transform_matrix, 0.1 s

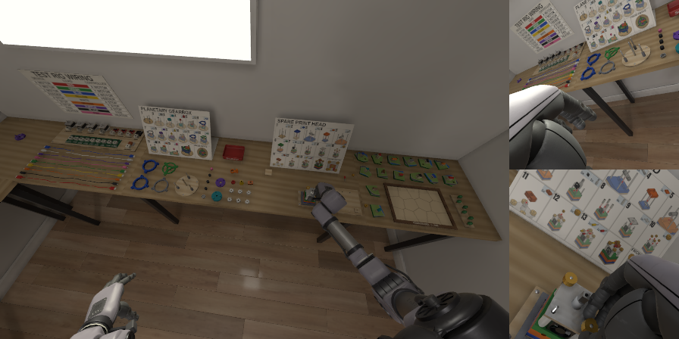R 404 -487 104, 0 0 -100, 74 -67 0, 13, tips 15 34 124, 22 63 125, 5 61 125, -11 40 66, -27 38 59. L 369 320 271, 0 0 -100, -100 0 0, 96, tips 15 12 123, 26 -105 124, 5 -106 125, -16 -106 122, -40 -102 103. Base. Head -28 58. Camera 221 -32 961, 47 -25 -85, -47 -88 0
right matrix: 0.672 0.741 0.004 0.404 0.741 -0.672 0.003 -0.487 0.005 0.001 -1.000 0.104; gripper: 0.013; thumb: 0.015 0.034 0.124; index: 0.022 0.063 0.125; middle: 0.005 0.061 0.125; ring: -0.011 0.040 0.066; little: -0.027 0.038 0.059
left matrix: 0.000 -1.000 0.000 0.369 -1.000 0.000 0.000 0.320 0.000 0.000 -1.000 0.271; gripper: 0.096; thumb: 0.015 0.012 0.123; index: 0.026 -0.105 0.124; middle: 0.005 -0.106 0.125; ring: -0.016 -0.106 0.122; little: -0.040 -0.102 0.103
base: 0.000 0.000 0.000
head: -0.488 1.013

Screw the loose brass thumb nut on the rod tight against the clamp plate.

right gripper: 0.000; thumb: 0.016 0.046 0.120; index: 0.021 0.055 0.123; middle: 0.005 0.054 0.122; ring: -0.011 0.040 0.064; little: -0.027 0.038 0.057
